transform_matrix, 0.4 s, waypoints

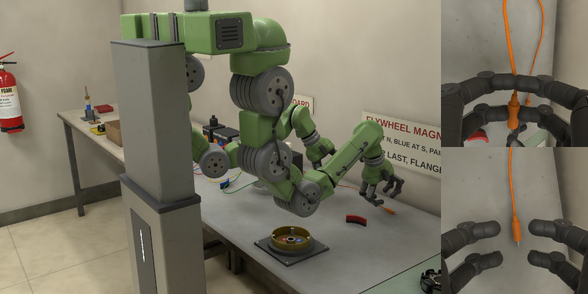R 576 -156 51, 38 3 -93, 90 -25 36, 26, tips 18 -20 131, 18 21 131, -18 21 131, -18 -21 130. L 533 6 89, 45 -30 -84, 84 -18 52, 0, tips 18 5 128, 18 -4 129, -18 -11 128, -18 10 128. Base. Camera -535 -1055 673, 48 82 -30, 85 -52 -5
right matrix: 0.223 0.900 0.376 0.576 0.968 -0.251 0.027 -0.156 0.119 0.357 -0.926 0.051; gripper: 0.026; thumb: 0.018 -0.020 0.131; index: 0.018 0.021 0.131; middle: -0.018 0.021 0.131; ring: -0.018 -0.021 0.130
left matrix: 0.304 0.838 0.453 0.533 0.937 -0.179 -0.299 0.006 -0.170 0.515 -0.840 0.089; gripper: 0.000; thumb: 0.018 0.005 0.128; index: 0.018 -0.004 0.129; middle: -0.018 -0.011 0.128; ring: -0.018 0.010 0.128
base: 0.000 0.000 0.000

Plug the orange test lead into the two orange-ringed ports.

right matrix: 0.206 0.950 0.235 0.585 0.976 -0.217 0.021 -0.153 0.071 0.224 -0.972 0.038; ring: -0.018 -0.020 0.130
left matrix: 0.304 0.838 0.452 0.533 0.937 -0.178 -0.299 0.006 -0.170 0.515 -0.840 0.089; thumb: 0.018 -0.018 0.108; index: 0.018 0.029 0.094; middle: -0.018 0.023 0.098; ring: -0.018 -0.025 0.096
